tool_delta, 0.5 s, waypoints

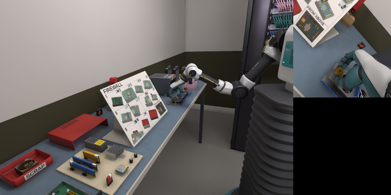R 177 425 1132, 0 100 1, -98 0 22, 34, tips 15 22 124, 24 71 125, 6 71 125, -10 40 65, -21 39 59. Base. Camera 479, -2 34 94, 100 6 0

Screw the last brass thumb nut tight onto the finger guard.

R500500500500501374491t500504500i500494500m500494500r500500501l501500499 B500500500
